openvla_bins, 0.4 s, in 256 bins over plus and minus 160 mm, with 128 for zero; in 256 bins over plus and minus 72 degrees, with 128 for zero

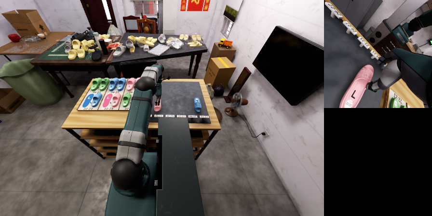R -33 -60 910, -10 66 74, -2 75 -67, 67, tips 15 5 124, 21 87 125, 4 88 125. Base. Head -90 50. Camera 746, 0 -64 -77

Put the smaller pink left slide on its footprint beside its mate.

128 128 128 128 128 128 178 128 128 128 128 128 128 128 128 128 129 128 128 128 128
